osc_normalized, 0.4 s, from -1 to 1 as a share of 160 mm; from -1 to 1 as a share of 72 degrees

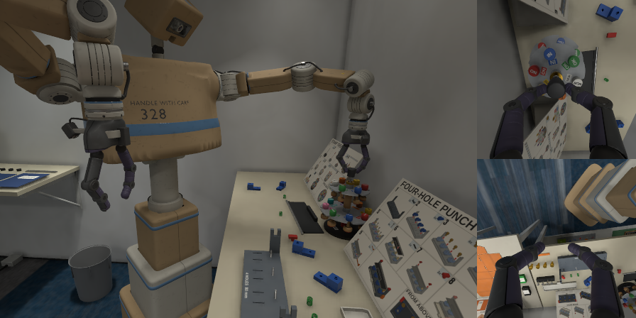R 347 -253 1097, 0 0 -100, -57 82 0, 38, tips 0 -27 146, 0 27 147. L 450 520 1027, 0 0 -100, -70 -71 0, 25, tips 0 21 146, 0 -21 146. Base. Camera 830 -371 1291, -72 64 -26, 66 75 1

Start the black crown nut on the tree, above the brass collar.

[0.000, 0.000, 0.000, 0.000, 0.000, 0.000, 0.40, 0.000, 0.000, 0.000, 0.000, 0.000, 0.000, 0.001, 0.005, -0.021, -0.004, 0.000, 0.000, 0.83, 0.000, 0.000, 0.000, 0.000, 0.000, 0.000, 0.000, 0.000, 0.000]
